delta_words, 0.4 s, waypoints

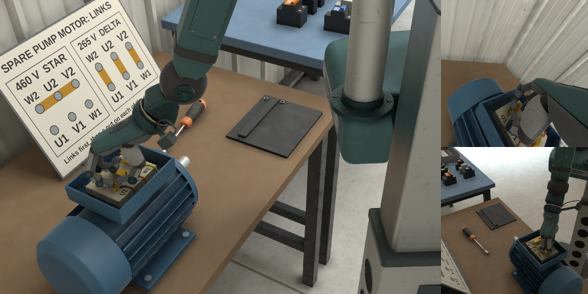R -229 665 708, -13 98 -16, -99 -11 12, 0, tips 15 36 107, 24 54 108, 7 45 71. Base. Camera 868, -4 64 77, 100 6 0

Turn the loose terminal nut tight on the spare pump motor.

R right 1 down 1 tipaway 0 open 3t505497499i495506499m500500500 B500500500
